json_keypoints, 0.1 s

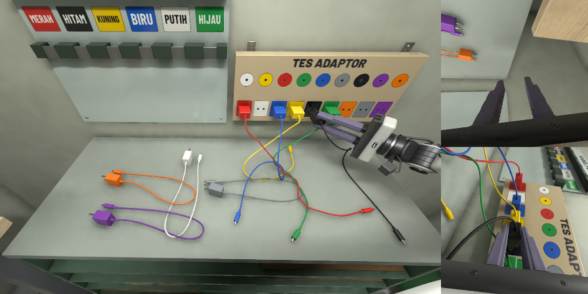R 533 -454 161, 82 57 0, 0 -1 100, 23. L 484 370 214, 70 2 -71, -4 100 0, 40. Base. Head -16 43. Camera 150 -23 502, 70 -20 -68, -28 -96 0
{"right": {"points": [434.1, -522.3, 160.3, 533.0, -454.2, 139.4, 532.9, -454.5, 182.3]}, "left": {"points": [399.9, 366.8, 299.2, 483.2, 399.9, 213.9, 485.4, 339.5, 213.9]}, "base": [0.0, 0.0, 0.000], "head": [-0.279, 0.752]}

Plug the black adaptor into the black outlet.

{"right": {"points": [433.5, -522.1, 160.4, 532.4, -454.1, 150.7, 532.4, -454.2, 171.0]}, "left": {"points": [400.0, 366.6, 299.2, 483.3, 399.7, 213.9, 485.4, 339.3, 213.9]}, "head": [-0.277, 0.750]}
